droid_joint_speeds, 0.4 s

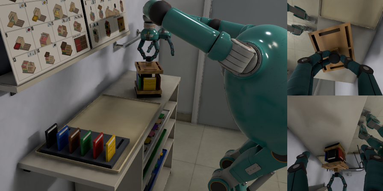R joints 101 59 -55 55 116 -96 -172, 620 -221 173, -14 55 -82, -97 -23 1, 126, tips 0 -75 146, 12 74 147, -12 74 147. L joints 138 40 -99 74 -62 82 80, 564 23 205, 0 0 -100, 93 37 0, 21, tips 0 20 145, 12 -19 146, -12 -18 146. Torso joints 384. Base. Camera -141 1273 611, 46 -79 -40, -86 -51 3

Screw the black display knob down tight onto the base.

[0.00, 0.00, 0.00, 0.00, 0.00, 0.00, 0.00, 0.00, 0.000, 0.000, 0.000, 0.000, 0.000, 0.000, 0.000, 0.000, 0.000, -0.13, 0.01, 0.23, -0.01, -0.16, 0.12, -2.03, 0.95, 0.000, 0.000, 0.000, 0.000, 0.000, 0.000, 0.000, 0.000, 0.000, -0.001, 0.000, 0.000, 0.000]
